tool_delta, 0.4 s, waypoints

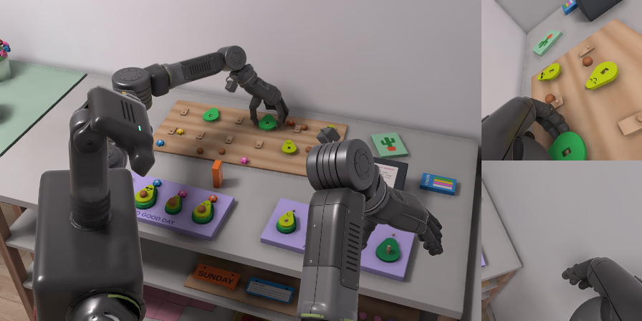R 214 706 644, 0 100 0, 98 0 21, 96, tips 15 -12 123, 21 106 124, 4 106 125, -13 107 122, -28 104 102. L 44 1009 1412, 0 100 0, -99 0 16, 49, tips 15 -13 124, 24 -77 126, 6 -78 126, -10 -40 66, -21 -39 60. Base. Camera 1034, -2 63 77, 100 3 0

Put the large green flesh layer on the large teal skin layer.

R499500500500500500500 L500500500500500500482t501483498i499506499m500507498r500500497l500500498 B500500500
